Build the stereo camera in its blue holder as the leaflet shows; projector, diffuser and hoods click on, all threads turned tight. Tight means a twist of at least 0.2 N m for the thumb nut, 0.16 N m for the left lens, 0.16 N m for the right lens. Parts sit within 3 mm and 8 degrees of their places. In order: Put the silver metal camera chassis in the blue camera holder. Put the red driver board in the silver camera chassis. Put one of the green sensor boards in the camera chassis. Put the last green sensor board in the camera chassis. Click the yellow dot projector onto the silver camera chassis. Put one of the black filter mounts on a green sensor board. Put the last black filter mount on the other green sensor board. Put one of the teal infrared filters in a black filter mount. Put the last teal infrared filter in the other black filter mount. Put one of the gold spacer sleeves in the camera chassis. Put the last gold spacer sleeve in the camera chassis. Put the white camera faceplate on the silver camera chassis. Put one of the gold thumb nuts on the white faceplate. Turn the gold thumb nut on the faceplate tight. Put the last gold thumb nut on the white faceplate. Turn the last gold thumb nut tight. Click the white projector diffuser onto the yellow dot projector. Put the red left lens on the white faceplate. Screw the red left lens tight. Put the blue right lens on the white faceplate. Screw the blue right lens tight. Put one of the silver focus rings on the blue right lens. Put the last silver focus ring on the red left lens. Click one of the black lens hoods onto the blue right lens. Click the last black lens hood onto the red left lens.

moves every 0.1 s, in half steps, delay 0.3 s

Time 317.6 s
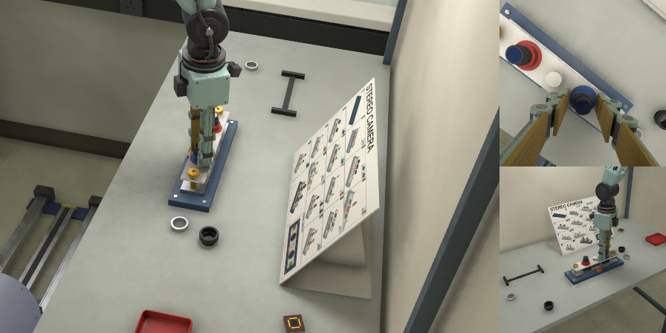C542 R487735526500600500534500406047e437544516

R500500500500416500500
R500500500500414500500
R500500500500414500500
R500500500500416500500
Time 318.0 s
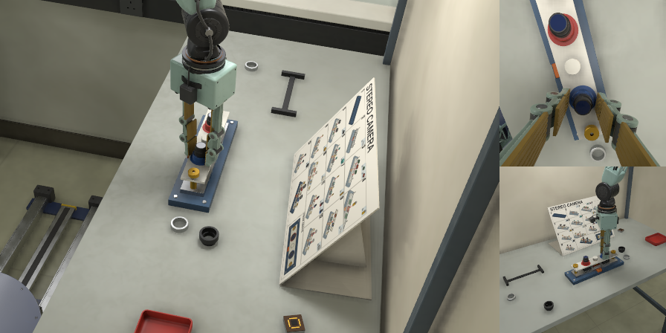C542 R487735526500600500587500450047e437544516

R500500500500416500500
R500500500500414500500
R500500500500416500500
R500500500500416500460
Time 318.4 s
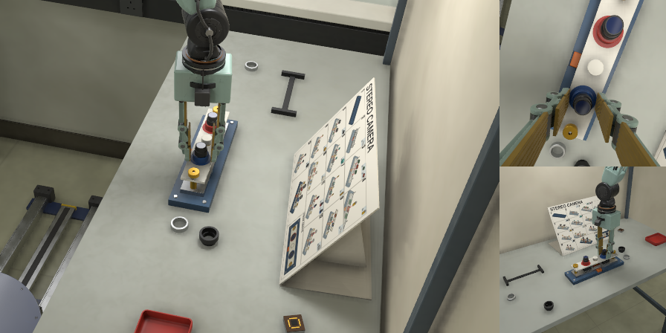C542 R487735526500600500599500510047e437544516

R500500500500438500460
R500500500500470500460
R500500500500492500460
R500500500500500500490
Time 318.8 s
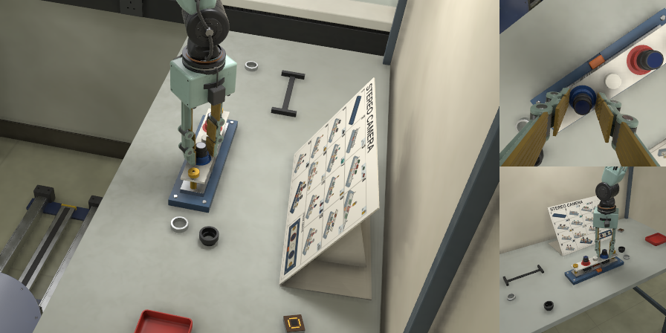C542 R487735526500600500576500565046e437544516

R500500500500502500490
R500500500500502500490
hold
hold
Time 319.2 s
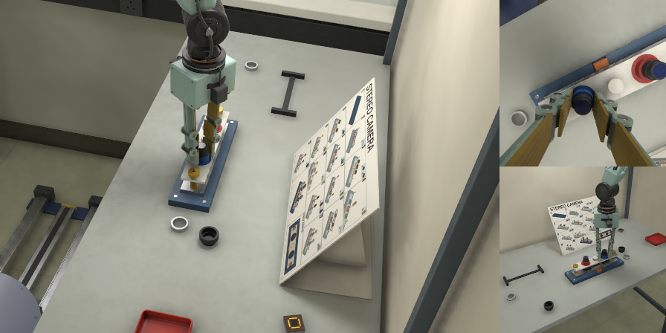C542 R487735526500600500571500571036e437544516

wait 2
R500500500500534500500
R500500500500568500500
R500500500500586500500
R500500500500586500500
R500500500500586500500
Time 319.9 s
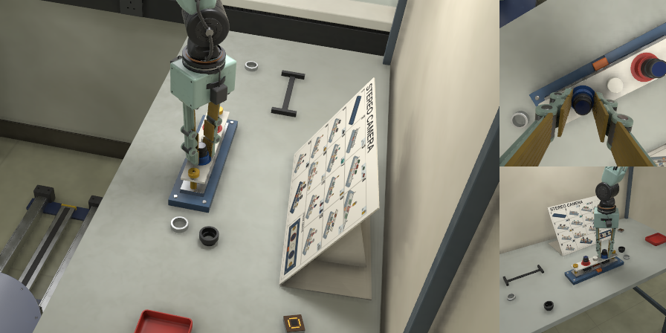C542 R487735526500600500577500564036e437544516

R500500500500570500500
R500500500500548500500
R500500500500532500500
R500500500500528500500
